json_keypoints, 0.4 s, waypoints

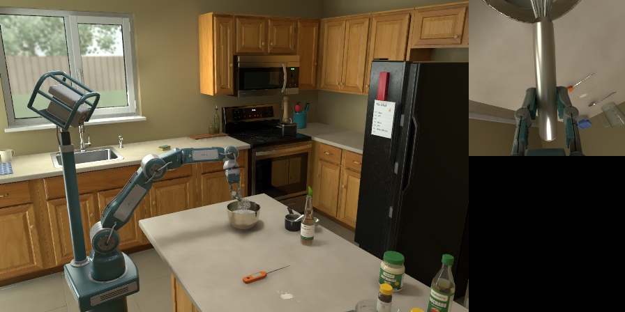R 586 -183 1126, -6 -37 -93, 71 -67 22, 20. Base. Camera -349 -1478 1762, 56 78 -27, 81 -58 0
{"arm": {"points": [593.5, -138.6, 1237.5, 571.9, -169.1, 1121.7, 600.6, -196.0, 1130.5]}, "base": [0.0, 0.0, 0.000]}

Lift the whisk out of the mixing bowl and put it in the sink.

{"arm": {"points": [588.6, -141.4, 1279.7, 574.5, -178.7, 1166.1, 588.8, -192.1, 1170.4]}}
